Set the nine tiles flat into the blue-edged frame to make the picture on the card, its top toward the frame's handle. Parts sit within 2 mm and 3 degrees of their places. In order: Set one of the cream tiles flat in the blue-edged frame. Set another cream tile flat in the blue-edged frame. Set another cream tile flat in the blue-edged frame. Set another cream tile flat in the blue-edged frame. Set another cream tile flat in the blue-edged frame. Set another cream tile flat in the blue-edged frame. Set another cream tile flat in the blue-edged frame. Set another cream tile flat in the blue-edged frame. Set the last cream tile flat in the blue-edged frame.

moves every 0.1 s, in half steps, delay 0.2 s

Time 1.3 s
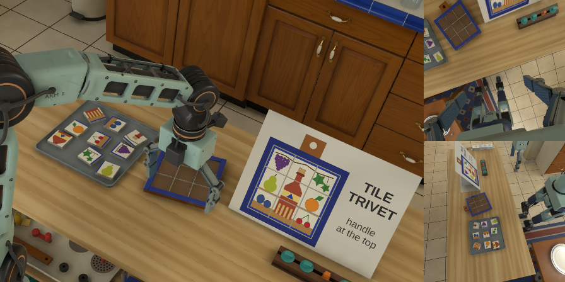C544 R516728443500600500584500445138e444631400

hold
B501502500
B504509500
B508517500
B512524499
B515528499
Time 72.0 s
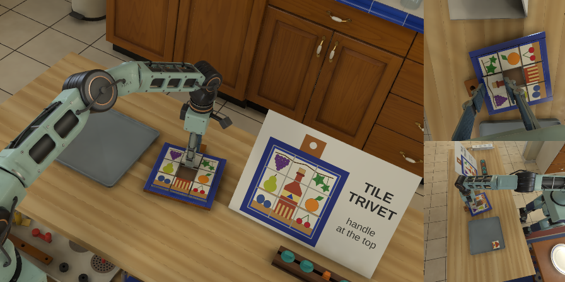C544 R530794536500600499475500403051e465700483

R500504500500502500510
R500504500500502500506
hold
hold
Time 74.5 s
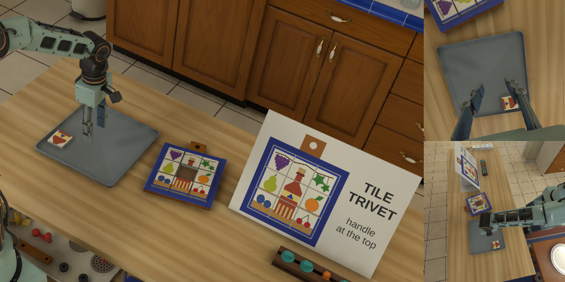C544 R452785545501600500460501409057e407674482

R423520507499504502500
R452520505
R471516505500502500500
R489512502
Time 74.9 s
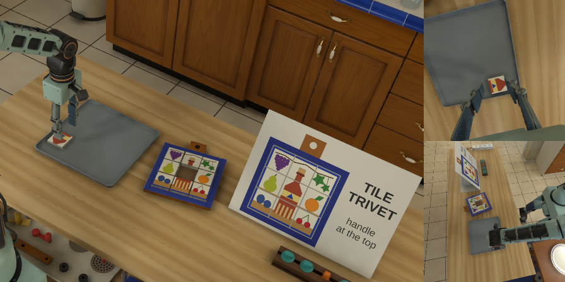C544 R435788547501600500457500410057e399675480

R497508501
hold
R500502500
hold
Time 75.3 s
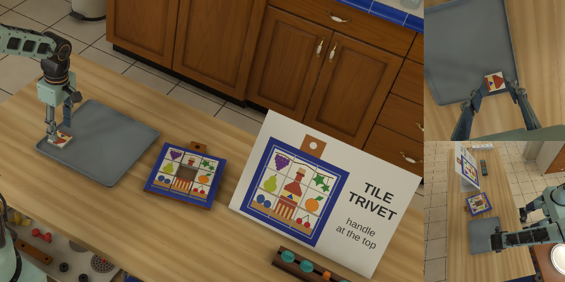C544 R433791547501600500456500410057e397677481

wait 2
R498512499e494510504
R494526500e493516508
R496530501500498500500e497516508
R500524500e500512506
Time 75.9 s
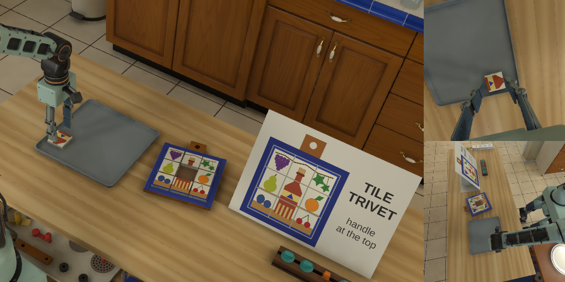C544 R432793547501600499456500410057e396678481

R501514498
hold
R500502500
R500502500500500500491
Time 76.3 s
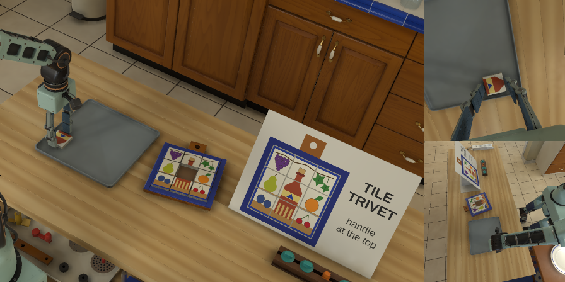C544 R432797547500600500457500410057e396680482

hold
R500500500
hold
hold
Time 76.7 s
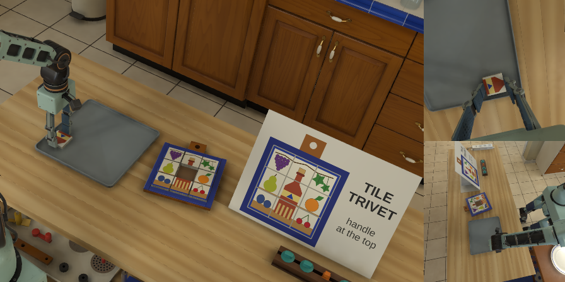C544 R432797547500600500457500410051e396680482

R500500500500500500495
hold
hold
R500484500
R500468500
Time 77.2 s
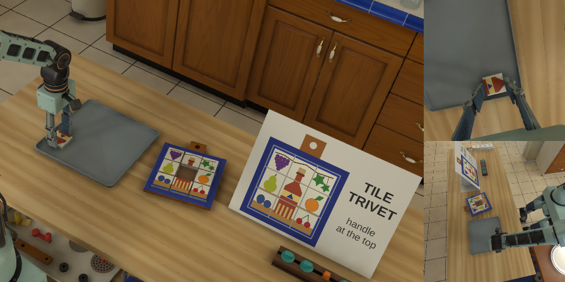C544 R432797547500600500457500410051e396680482

R505458498500494500500
R514460496500486500500
R530466493500472500500
R546472488500454500500
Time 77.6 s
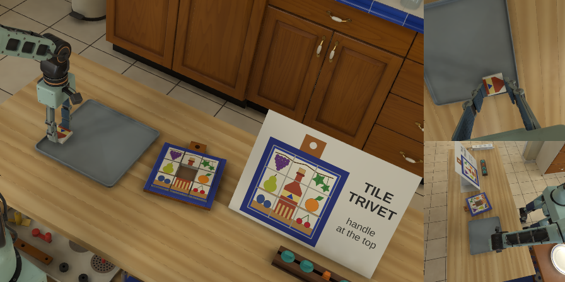C544 R432791547501600500460500408051e396677481

R563482484497436501500
R574494481497426501500
R583498480499420502500e563484501
R582500477500418500500
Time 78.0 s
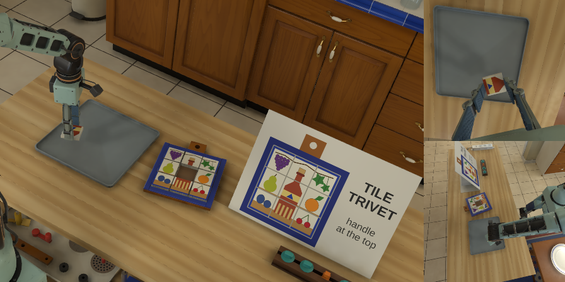C544 R444786544501600499498499400051e404671479

R582500477500416500500
R584500478500416500500
R584500478500416500500
R584498478500414500500
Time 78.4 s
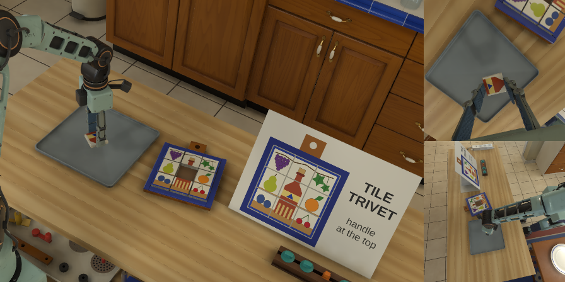C544 R462786539501600500556500417051e418668479

R582498477500416500500
R581500479500418500500
R582500477500416500500e568504487
R582500477500416500500e566508487
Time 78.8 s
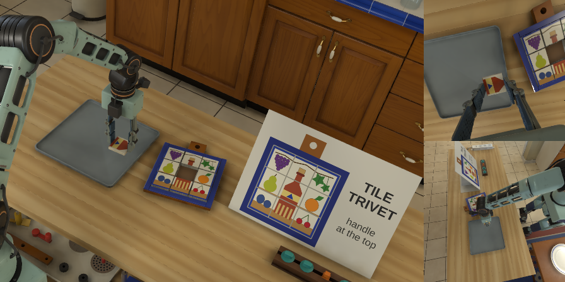C544 R480785535501600500594500467051e434666477

R582502477500416500500e567510485
R581500479500416500500
R584500478500414500500
R582500477502416501500
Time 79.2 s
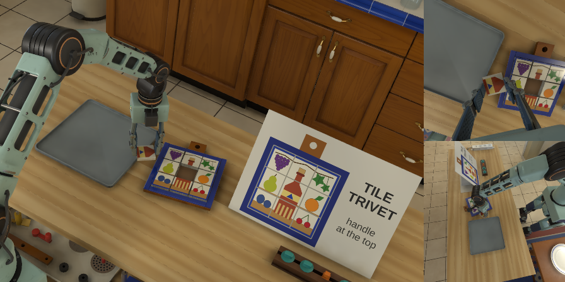C544 R498786530500600500596500529051e449667474

R579504479502420501500
R577508480500422500500
R567512483500432500500
R553516487502444501500
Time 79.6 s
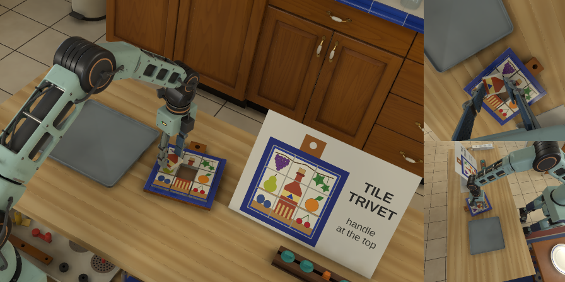C544 R516786526500600501561500580051e465671469

R533514490503464499500
R519512494501480498500
R507510498
R502508501500496500500
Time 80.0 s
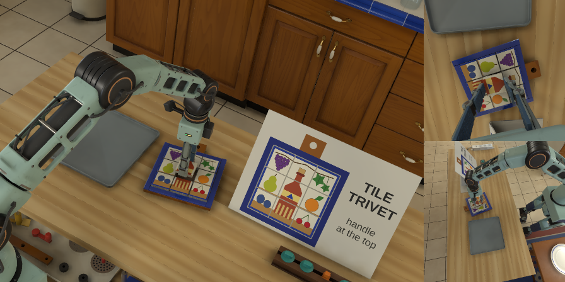C544 R526789523500600501529499596051e474677466

R500504500500498500500
R500500500
hold
hold
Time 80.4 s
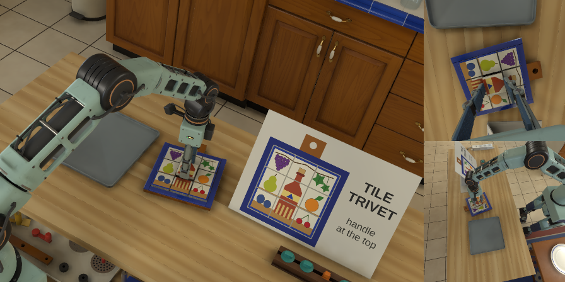C544 R526790523500600501526500597051e475678466

hold
R500506500
R499512502
R501512503
R500508500500498500500
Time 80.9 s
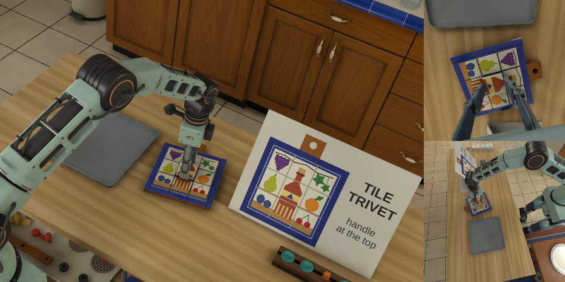C544 R526791523500600501526500597051e475679466

R501506498
R500504500500500500510
R500502500500500500506
hold
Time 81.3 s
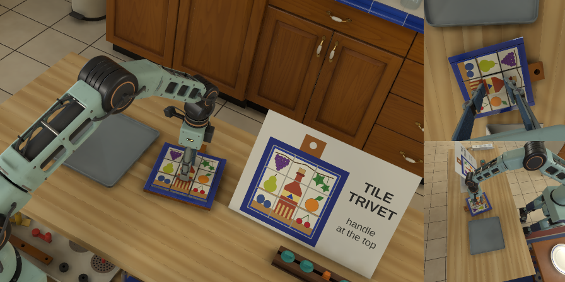C544 R527793523500600500525500597051e476680466

hold
hold
hold
R500484500
R500466500500500500540e487482500
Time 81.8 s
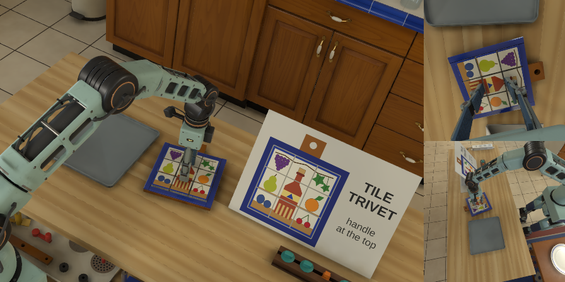C544 R527793523500600500525500597057e476680466

R496448499500500500540
R493434496500500500540
R487422487500502500540
R482420479499500502540
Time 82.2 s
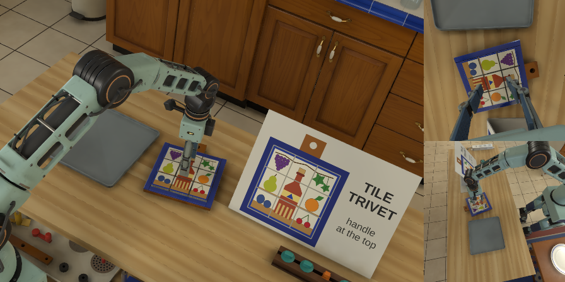C544 R526783523500600501525499597076e473674465

R476426477499500502540
R477440475498500499534
R481458481
R486474487499500502500
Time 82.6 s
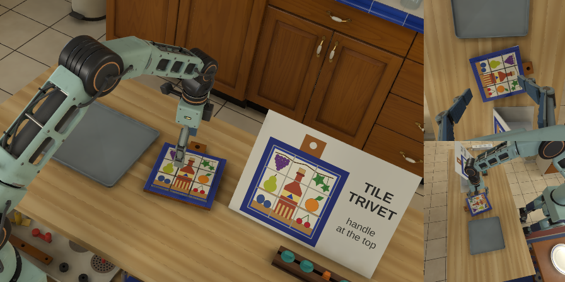C544 R522768518500600501526499597125e469664460

R492488493
R499494497
hold
hold
